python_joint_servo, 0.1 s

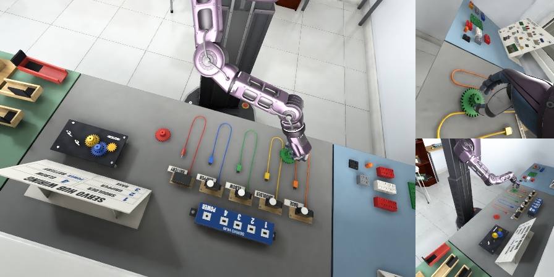R joints 42 -2 -73 69 24 -52 26, 466 181 40, 0 0 -100, 71 71 0, 27, tips 13 19 104, 20 59 105, 5 59 105, -8 33 55, -18 32 50. Torso joints 709. Base. Camera 738 -174 705, -42 8 -90, 0 100 9
arm.servo_j([0.732, -0.031, -1.282, 1.211, 0.420, -0.910, 0.453])
arm.gripper.move(0.027)
arm.move_thumb(0.013, 0.019, 0.104)
arm.move_index(0.020, 0.059, 0.105)
arm.move_middle(0.005, 0.059, 0.105)
arm.move_ring(-0.008, 0.033, 0.055)
arm.move_little(-0.018, 0.032, 0.050)
torso.move(0.709)
base.move(0.000, 0.000, 0.000)

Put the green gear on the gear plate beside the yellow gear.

arm.servo_j([0.756, -0.035, -1.347, 1.161, 0.437, -0.849, 0.496])
arm.gripper.move(0.028)
arm.move_ring(-0.008, 0.033, 0.056)
arm.move_little(-0.018, 0.033, 0.049)
torso.move(0.708)
